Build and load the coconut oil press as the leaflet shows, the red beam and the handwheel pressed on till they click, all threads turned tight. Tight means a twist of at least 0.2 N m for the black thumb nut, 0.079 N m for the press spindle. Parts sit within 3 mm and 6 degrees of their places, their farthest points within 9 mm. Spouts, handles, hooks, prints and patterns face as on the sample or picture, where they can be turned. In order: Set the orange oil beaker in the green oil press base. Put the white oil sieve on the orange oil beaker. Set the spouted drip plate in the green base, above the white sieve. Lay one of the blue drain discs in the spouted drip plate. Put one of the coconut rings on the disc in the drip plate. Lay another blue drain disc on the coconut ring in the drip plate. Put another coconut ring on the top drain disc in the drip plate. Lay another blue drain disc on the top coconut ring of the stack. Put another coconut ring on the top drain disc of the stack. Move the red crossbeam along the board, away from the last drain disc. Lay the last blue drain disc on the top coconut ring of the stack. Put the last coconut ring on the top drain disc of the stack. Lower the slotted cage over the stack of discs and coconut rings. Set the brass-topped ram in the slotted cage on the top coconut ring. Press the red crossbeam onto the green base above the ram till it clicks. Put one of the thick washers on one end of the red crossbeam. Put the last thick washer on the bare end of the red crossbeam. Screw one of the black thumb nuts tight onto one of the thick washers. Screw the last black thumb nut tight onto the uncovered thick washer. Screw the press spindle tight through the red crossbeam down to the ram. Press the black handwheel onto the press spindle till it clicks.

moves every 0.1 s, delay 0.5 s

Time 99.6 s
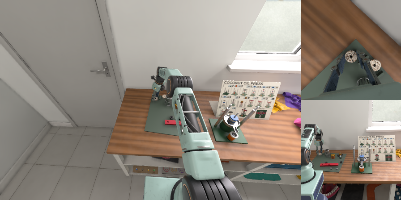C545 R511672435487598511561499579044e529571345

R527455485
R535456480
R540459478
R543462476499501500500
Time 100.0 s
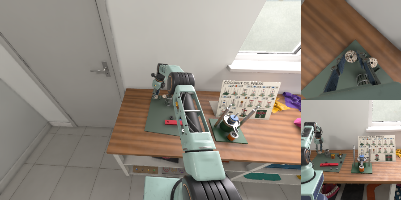C545 R512661434487598512561499579044e530563343

R545465475499504500500e517465477
R546468475499510500500
R547470474499514500500
R547472473499516500500
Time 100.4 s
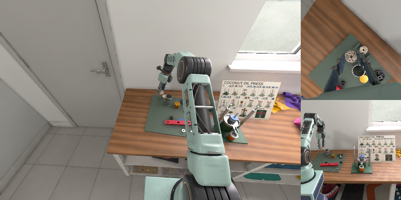C545 R526642427487598512561498579044e539543335

R548473473499518500500
R549474473499518500500
R549476473499518500500
R550477472499518500500
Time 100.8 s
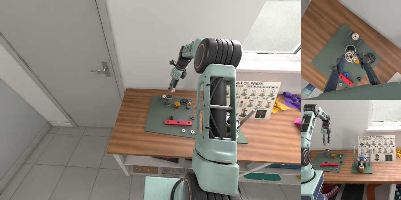C545 R546628416488598514571499571044e546528324

R550478471499518500500
R551480471499517500500
R552482471500518500500
R552485471500518500500
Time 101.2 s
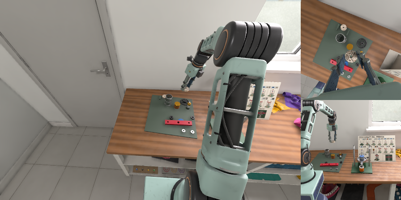C545 R567617404492598516587499549044e550518313

R551487471499517500500
R552490470499514499500
R553493470500510499500
R553498469
